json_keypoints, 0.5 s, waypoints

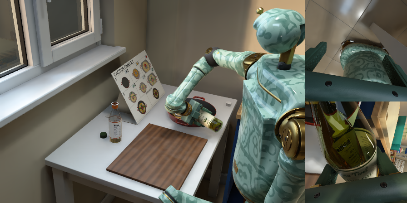R 197 -474 850, -80 -29 -52, -42 -33 85, 63. L 377 165 709, 0 0 -100, 0 -100 0, 110. Base. Camera 442 931 1662, 1 -89 -46, -100 -4 4
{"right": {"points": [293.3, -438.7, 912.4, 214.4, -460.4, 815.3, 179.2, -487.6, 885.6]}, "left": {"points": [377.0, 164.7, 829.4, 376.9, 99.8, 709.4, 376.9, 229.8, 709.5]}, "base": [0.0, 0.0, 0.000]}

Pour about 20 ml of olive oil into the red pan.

{"right": {"points": [296.4, -440.7, 909.0, 210.4, -460.4, 819.9, 183.2, -487.4, 882.0]}, "left": {"points": [377.1, 164.9, 829.3, 377.0, 100.0, 709.3, 377.0, 230.0, 709.4]}, "base": [0.1, 0.1, 0.000]}
